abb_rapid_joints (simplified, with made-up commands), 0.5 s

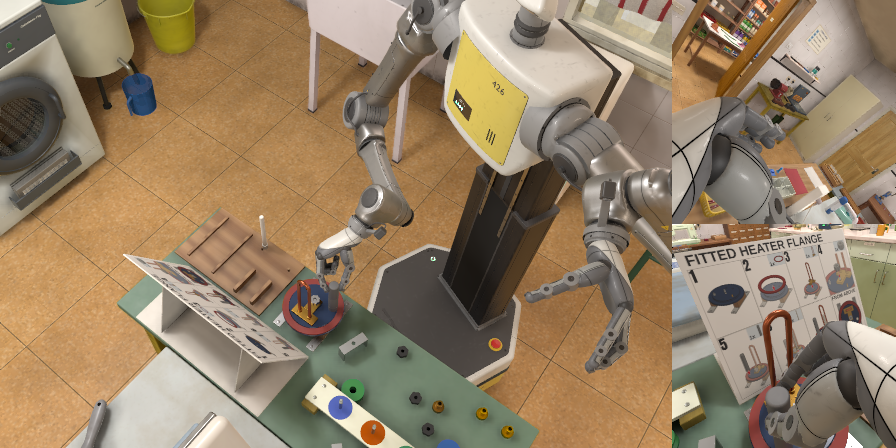R joints 16 18 -68 107 -25 -73 120, 498 51 957, 27 54 -80, 89 -46 0, 8, tips 16 33 134, 19 67 136, 7 47 75, -11 43 66. L joints -13 78 69 144 -133 106 -44, 397 520 1517, 97 9 -22, 10 -99 5, 104, tips 9 10 133, 25 -112 135, 6 -113 135, -11 -113 131. Torso joints 931. Base. Camera 890 696 2363, -29 -47 -83, -87 48 3
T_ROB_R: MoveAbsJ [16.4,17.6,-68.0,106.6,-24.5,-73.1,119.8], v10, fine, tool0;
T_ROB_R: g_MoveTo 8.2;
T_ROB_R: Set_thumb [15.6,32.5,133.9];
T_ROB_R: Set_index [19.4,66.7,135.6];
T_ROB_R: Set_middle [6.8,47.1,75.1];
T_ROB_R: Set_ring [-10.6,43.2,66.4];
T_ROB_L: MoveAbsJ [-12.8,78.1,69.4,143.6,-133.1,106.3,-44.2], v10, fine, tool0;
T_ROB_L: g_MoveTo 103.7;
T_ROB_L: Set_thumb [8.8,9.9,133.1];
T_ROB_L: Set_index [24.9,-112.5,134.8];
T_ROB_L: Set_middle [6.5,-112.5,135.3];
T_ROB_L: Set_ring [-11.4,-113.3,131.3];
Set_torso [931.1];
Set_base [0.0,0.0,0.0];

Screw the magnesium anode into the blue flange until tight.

T_ROB_R: MoveAbsJ [12.4,2.5,-65.1,95.8,-38.5,-93.0,133.7], v150, fine, tool0;
T_ROB_R: g_MoveTo 0.0;
T_ROB_R: Set_thumb [19.6,61.0,123.4];
T_ROB_R: Set_index [21.4,40.0,124.1];
T_ROB_R: Set_middle [6.8,47.1,69.3];
T_ROB_R: Set_ring [-10.6,44.7,61.2];
T_ROB_L: MoveAbsJ [-12.7,78.3,69.2,143.5,-133.1,106.4,-44.1], v10, fine, tool0;
Set_base [0.2,0.0,0.0];
